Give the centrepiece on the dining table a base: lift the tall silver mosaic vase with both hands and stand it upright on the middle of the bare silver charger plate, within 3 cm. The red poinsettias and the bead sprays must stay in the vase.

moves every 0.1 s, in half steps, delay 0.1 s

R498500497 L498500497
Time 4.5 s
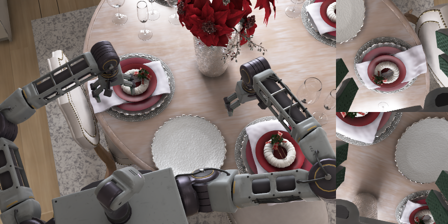C563 R562841426501600500404500473112e599770333 L445836439500600501403500474112e362798386

R498504497 L498504497
R499512496e502512506 L498512497e504510502
R499522496e501524504 L499524496e504522502
R499534498e501538504 L500536497e504534502
R499542498e501546507 L499542498e504542502
R499550498e502548506 L499550498e504548502
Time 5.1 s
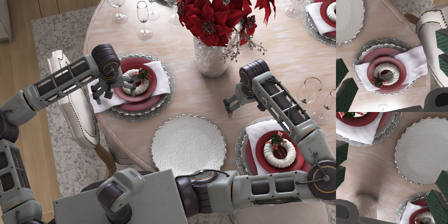C563 R562845425500600500404500473112e599774333 L445840439500600500403500474112e362802386

R499554496e502548506 L498556497e501550502
R499550496e502546506 L498552497e503546500
R498544497e502544506 L498544497e504542502
R498542497e501542507 L500540497e504540502
R498540497e501542504 L500540497e504540502
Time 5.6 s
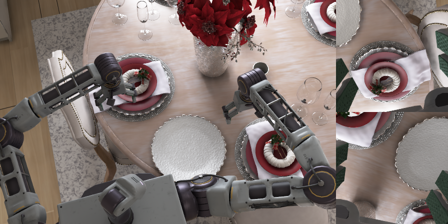C563 R562858425501600500404500473112e599786333 L445853439500600500403500474112e361814386

R500542497e501544504 L498542497e504540502
R500544497e502546506 L498544497e503542500
R499542498e502544506 L498542497e504542502
R498542497e502542506 L499542498e504540502
R498540497e501540504 L499540498e504538502
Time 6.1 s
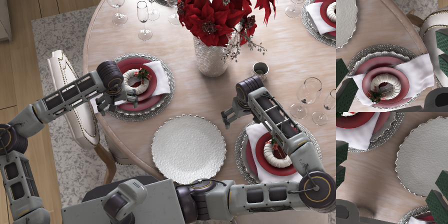C563 R562869425500600500404500473112e599797333 L445864439500600500403500474112e361825386

R498542497e501542504 L498542497e504540502
R499542498e501544504 L499542496e504542502
R500542497e501546504 L498542497e504542502
R500544497e501546504 L499546498e504542502
R499544498e501546504 L499544498e504542502
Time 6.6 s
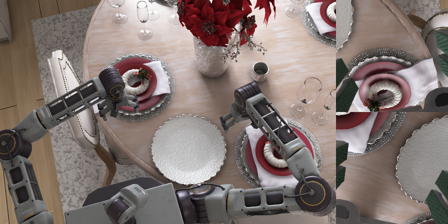C563 R562880425500600500404500473112e599808333 L445875439500600500403500474112e361836386

R499546498e502548506 L500546497e504546502
R498544497e501548504 L499544496e504544502
R498538497e501546504 L498540497e504542502
R498528497e500540503 L498528497e504534502
R500514497e501524504 L499516498
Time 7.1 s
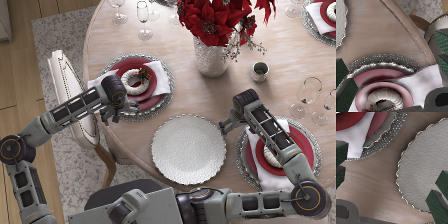C563 R562891425500600500404500473112e599820333 L445886439500600500403500474112e362848386

R500506497
hold
hold
hold
hold
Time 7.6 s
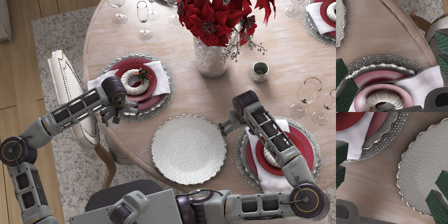C563 R562893425500600500404500473112e599822333 L445888439500600500403500474112e362850386

R499500508497504502500 L504504502499496496500
R501498517492510509500 L512504508499490493500
R501498524487518516500 L521506517497484490500
R503496526484522518500 L526506520494480487500
R500498523482524519500 L529506520495478484500
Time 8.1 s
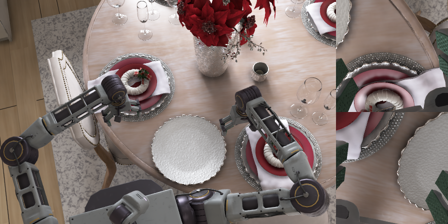C563 R562892429495600494402494480112e601825338 L448888441504600499405504468112e363851387

R498500514482526522500 L530504522496476482500
R496500508482528522500 L529504523495476481500
R498500504483528524500 L530504522495474481500
R498504504483528524500 L529506520495474481500
R497504502485528522500 L527506522495474481500
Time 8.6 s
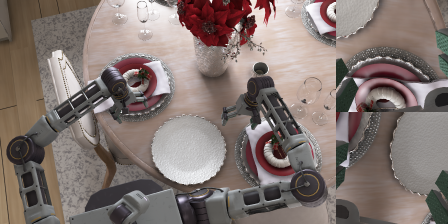C563 R562892433473594482404473507112e603830346 L456889448520598497416515448112e367855389

R497504502485528522500 L527506522495474481500
R497502502487530523500 L527506522495474481500
R498504501487530523500 L526506520495474481500
R498504501487530523500 L525504519496474482500
R498504504489530524500 L525504519495474484500
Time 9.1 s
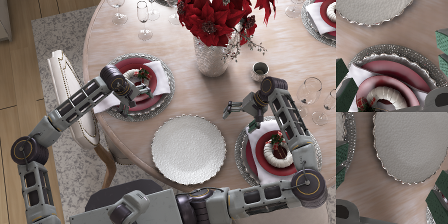C563 R562893434449584481417457535112e604832346 L463890454536593498434525429112e369860389

R499504508490532523500 L526504520493474482500
R500504510489532522500e507520492 L526504520495474481500
R499504511491532520500e513538487 L522504518495474481500
R500506513491532520500e514544486 L522504518495472481500
R501504517491534520500e513542487 L523502520495472484500
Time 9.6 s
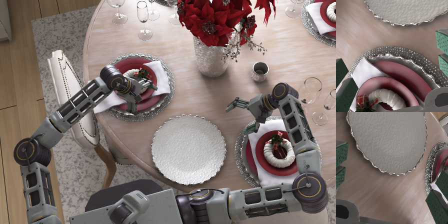C563 R562894437429570490440448561112e605836343 L470891460550586504457529415112e369865390

R503506520492534519500e510538487 L525506519495474484500
R501506524494534518500e509538485 L526506520493474482500
R502506529492536516500e509542485 L525506521495474481500
R502504532491536515500e508544488 L525504521495474481500
R506506536491536515500e506538495 L525504521493472482500
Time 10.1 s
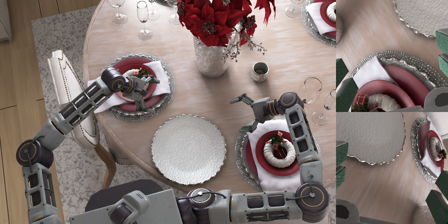C563 R562895443418557510472446579112e608846338 L477892466561578513483529406112e370869390

R507506541492538512500e505536496 L525504521495472484500
R509506547490538510500e504532502 L526506523495474484500
R508504552489538509500 L527506524493474482500
R510506561488538507500 L526506526493474482500
R511506565485538504500 L527508527493472482500
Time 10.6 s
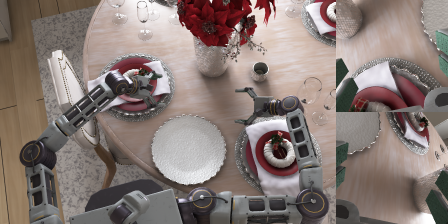C563 R564896455419550532505452588112e609854337 L484893473568569524510523403112e373873390

R512504573482536504500 L530508528495472481500
R513504577481534502500 L532508528493474482500
R514506586478534502500 L529510530495474484500
R515504590476532501500 L532508534495474484500
R516504597472530500500 L533508532493474482500
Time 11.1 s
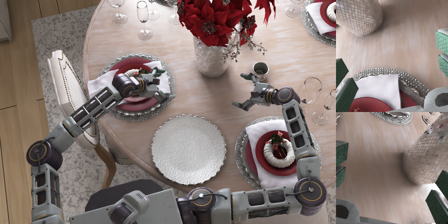C563 R568898475430554547535468588112e609854348 L492895481571560536536513408112e378875391

R517504602472526500500 L533508532493474482500
R515504596472522500500 L531510532496478485500
R513502587474518500500 L528510529497480487500
R512500573477514500500 L523506523497484490500
R509500557482510499500 L518504516498488491500
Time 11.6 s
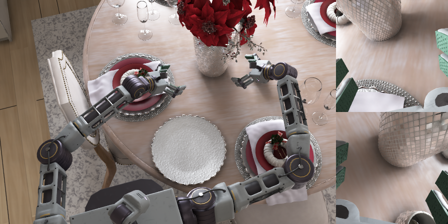C563 R572899500440566545553490584112e603863373 L500898490570553548555502417112e387877393

R505502532489506499500 L510504510499492496500
hold
hold
hold
hold
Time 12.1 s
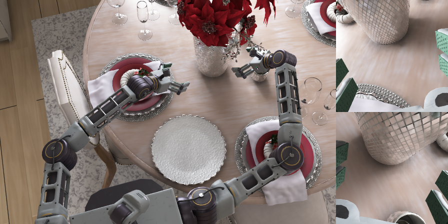C563 R573899508442570542557498582112e598867384 L503898493569551552561499420112e391877393

hold
hold
R498500494 L498500494
hold
hold
hold
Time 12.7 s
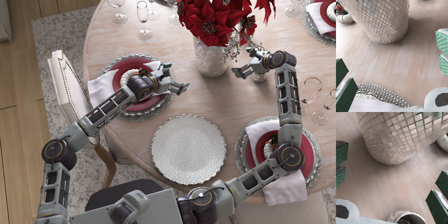C563 R573899508442570542557498582112e598867383 L503898493569551552561499420112e390877393

R495500504502496503500 L504500505502498499500
R493500511502492506500 L507500512503496495500
R489500519503488510500 L512500516503494495500
R484498525504484512500 L512500518505492496500
R477498529507482512500 L516498520506492495500
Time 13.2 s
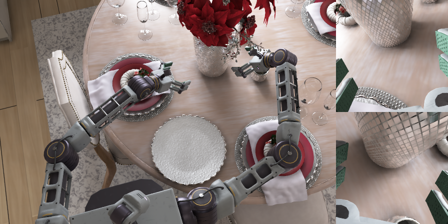C563 R572899511437567540553499585112e595869387 L504898495569548554562499422112e393878393

R471500531507482512500 L516498523506492495500
R468500528506484511500 L517498522505494496500
R467498523503488508500 L516498520505494496500
R471498515501494504500 L518498519505496496500
R476498509501498502500 L516498518503496498500
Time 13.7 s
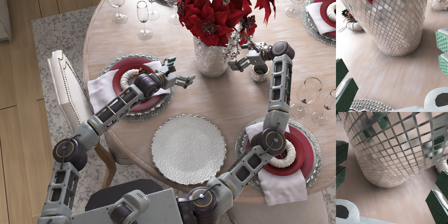C563 R566899518425558532540500592112e583872402 L509898502567544560567499426112e401877393

R484500502502498499500 L517498515503496498500
R486500498500496500500 L516498513
R482500499500494500500 L512500511
R479500499500494500500 L507500509
R469500496502490499500 L504500505
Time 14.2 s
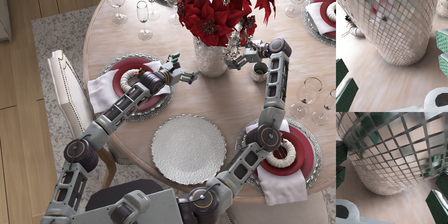C563 R563899520423557530536500593112e580872405 L514898507567542562568500427112e412876392

R459500494502486499500 L502498499
R457500491502482499500 L498498497
R458500490500482500500
R459500487500484500500
R456500484502484499500
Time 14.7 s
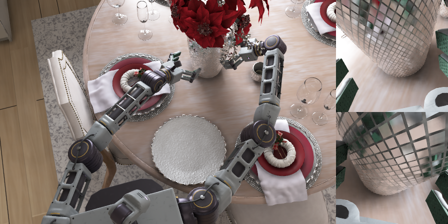C563 R556899520421557522527500596112e575872409 L515898508566542562568500427112e415876392

R458500482500486497500
R464500483500490497500
R476500486
R486500488500494500500
hold
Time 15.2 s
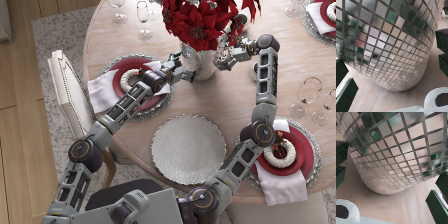C563 R549899518420557517521500598112e576873409 L515898508566542562568500427112e415876391

hold
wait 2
L495498494
L495498491
L495498491
hold
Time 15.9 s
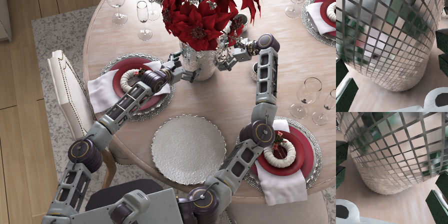C563 R549899518419557516520501598112e575873409 L515898508566542562568500427112e415876392

hold
R494500502 L490498500
R495500509 L485498504
R488500507502498499500 L485500504
R480500498 L494500499
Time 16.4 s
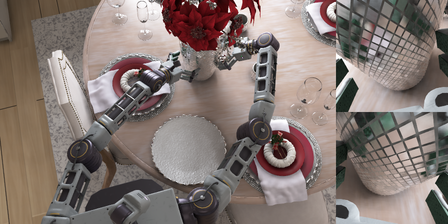C563 R549899519419557515519501598112e571871412 L513897509566542562568500427112e414876392

R472502494 L500500497
R465504492500502500490 L499502496502498499492
R460504488499500498490
R459506487499500498490 L497504492
R452506487e506504495
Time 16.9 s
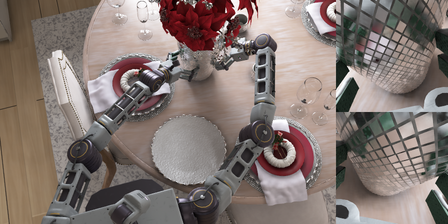C563 R546899518419557517521500598112e575873409 L513898509566541563569500428110e414876392

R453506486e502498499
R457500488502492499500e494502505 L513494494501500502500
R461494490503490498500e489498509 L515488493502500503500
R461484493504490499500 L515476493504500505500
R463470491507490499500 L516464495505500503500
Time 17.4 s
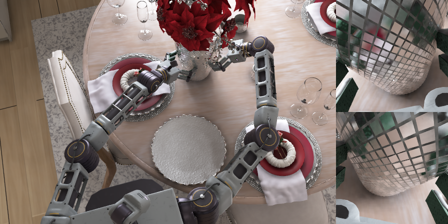C563 R543899518420556520524500597112e579874405 L511898510566540564569500428112e411877392

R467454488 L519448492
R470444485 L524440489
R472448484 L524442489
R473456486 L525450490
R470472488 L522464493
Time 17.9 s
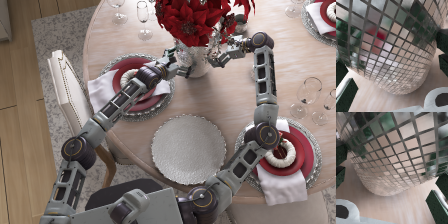C563 R542891518420556520524499597112e579871406 L510891510565540564570500428112e409873393

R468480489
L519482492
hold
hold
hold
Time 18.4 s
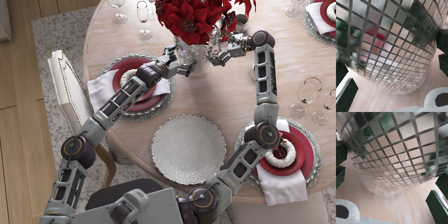C563 R542889518420556520524500597112e579871406 L510889510565540564570500428112e409872393

R469488474 L522482480
R466488461 L521482465
R465488443 L517480448505502503500
R464488429506492501500 L516480434
R464490413 L516482421504504502500
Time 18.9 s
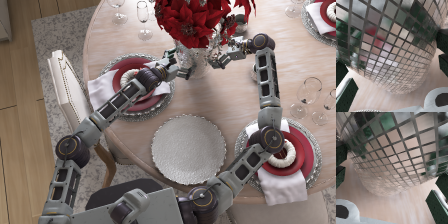C563 R542889513420556520524499597112e584872401 L509889505565540564570501429112e402872394

R464490406504492499500 L517482412
R462490397 L517482402504506502500
R462492387504492499500 L515484394
R462492382 L516486388
R463492379504492499500 L516486385501508502500
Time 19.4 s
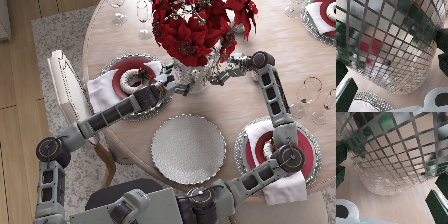C563 R540889492420556522526499597112e600867379 L507888484565540565570502429112e384875392

R461492380504492499500 L516484385501510502500e472502494
R460494379504494499500e520452410 L513486385e475500494
R461496377 L515486384e481500495
R461496377503494498500 L515486384501512502500
R460498379 L515486384
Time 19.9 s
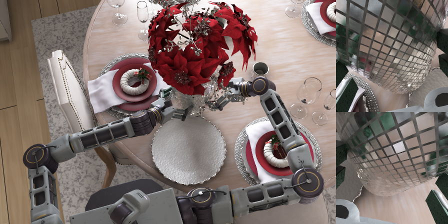C563 R537888463420555524527498596112e608852351 L505888456565540565570502428112e371881389

R458498380 L513486385504512502500
R460498379503494498500 L513486385504512502500e496500498
R460500379 L513486385e498494501
R461504383 L514490389e502494503
R460512391503494498500 L513498395504512502500e507500502
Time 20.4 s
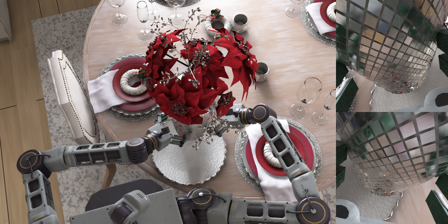C563 R535888435421555525529498596112e605842323 L502888428566540563569502427112e365885385

R462520407e477510426 L516508414e507504502
R463530427e488530446 L518518432501514502500
R465534453e498532471 L521522455
R468532472e503524495 L521520475
R468528485502494496500e507518509 L523516487501512502500
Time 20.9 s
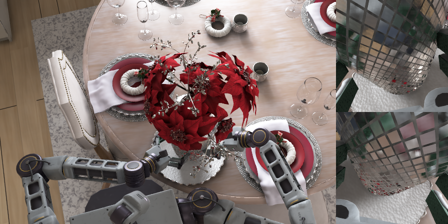C563 R533893416420555525529499596112e600844304 L501893409567540563568502427112e364890383

R468520489502494496500e510518513 L524510491500512500500
R468514489500492497500e511514517 L523506490500512500500
R470516488499492496500e511514514 L523508490498512501500
R474516490e511512520 L519506492
R483512491 L513506490
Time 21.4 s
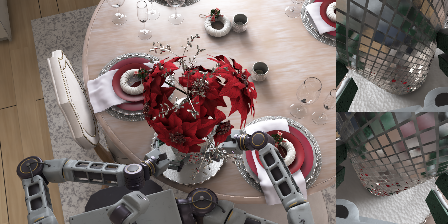C563 R533897415420555525529499596112e600849304 L500897409567540563568500427112e363893382

R485510491 L510504490
L510504490
hold
hold
hold
hold
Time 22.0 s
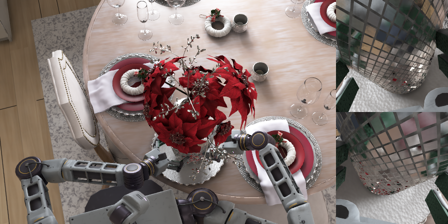C563 R533898415421556524529499596111e601850304 L500897408568540561567500426111e362892381

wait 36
R491506495498492497510 L504504489498510501510
R499504496 L496502488498512501500
R512502493496494495500 L485498484498516501500
R528500488497498492500 L467494488500516500500
R545500482497498490500 L449496484500520500500
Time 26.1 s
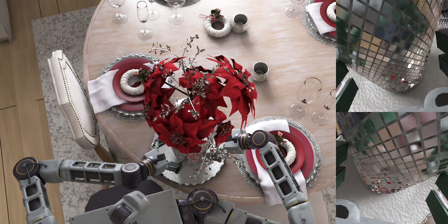C563 R535898415421557521526500597112e601850305 L499897407571541557563500422112e359891380

R556500481497498487500 L438496480500526500500
R562500481497500487500 L437496481500526500500e409444453
R558502482497500490500 L442496482500524500500
R547502485498500491500 L455496485500520500500
R530502489498500494500 L468498489500514500500
